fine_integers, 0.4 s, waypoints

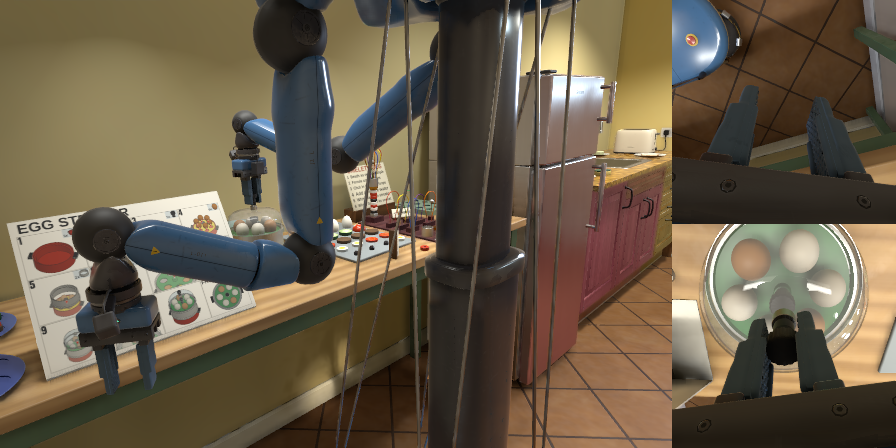R 623 24 213, 0 0 -100, 23 -97 0, 23. L 121 514 82, 0 1 -100, 50 86 1, 41. Base. Camera -503 612 446, 75 -61 -25, -64 -77 -5
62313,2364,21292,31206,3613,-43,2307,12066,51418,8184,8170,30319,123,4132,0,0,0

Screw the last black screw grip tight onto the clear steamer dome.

62323,2378,20861,31326,2376,-41,12,12094,51426,8175,8170,30321,123,4132,19,9,1
